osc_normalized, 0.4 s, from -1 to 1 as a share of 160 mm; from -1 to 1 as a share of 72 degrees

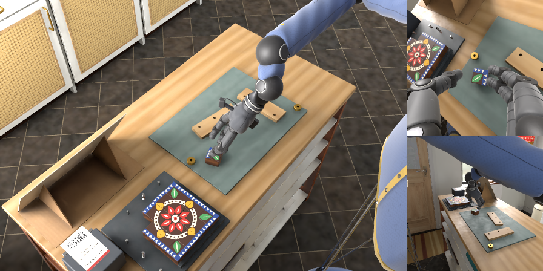R 602 -177 98, 46 28 -84, 13 -96 -24, 53, tips 0 -38 176, 15 37 178, -15 37 178. Base. Camera 396 608 1189, 18 -58 -79, -95 -31 1

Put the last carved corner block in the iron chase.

[0.013, 0.009, -0.013, -0.066, 0.158, 0.009, 0.31, 0.000, 0.000, 0.000, 0.000, 0.000, 0.000, 0.000, 0.000, 0.000, 0.000, 0.000, 0.000]
